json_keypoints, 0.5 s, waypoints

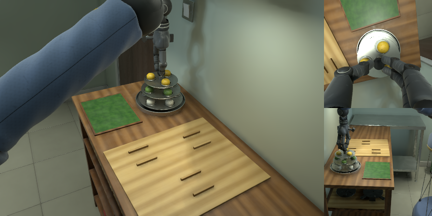R 953 -23 180, 1 -1 -100, 63 77 0, 20, tips 0 -21 177, 15 18 177, -15 24 177. Base. Camera 160 -738 710, 62 54 -57, 68 -74 3
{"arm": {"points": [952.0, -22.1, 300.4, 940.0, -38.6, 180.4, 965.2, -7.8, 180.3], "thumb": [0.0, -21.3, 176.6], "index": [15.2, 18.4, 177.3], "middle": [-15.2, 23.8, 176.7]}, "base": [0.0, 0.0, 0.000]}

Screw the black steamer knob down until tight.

{"arm": {"points": [951.6, -18.0, 298.8, 940.4, -18.7, 178.7, 964.9, -19.3, 178.9], "thumb": [0.0, -12.7, 173.4], "index": [15.2, 15.9, 176.3], "middle": [-15.2, 23.3, 176.5]}, "base": [0.0, -0.1, 0.000]}
